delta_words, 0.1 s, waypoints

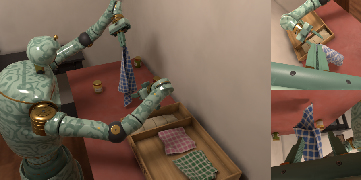R 7 721 936, -56 59 58, -72 -1 -69, 55. L -67 496 1055, 20 66 -72, -78 56 29, 2. Base. Camera 906, 0 60 80, 100 1 0

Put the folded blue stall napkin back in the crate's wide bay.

R left 9 down 14 away 30 ccw 12 close 16 L right 0 tipaway 0 close 2 B500500500
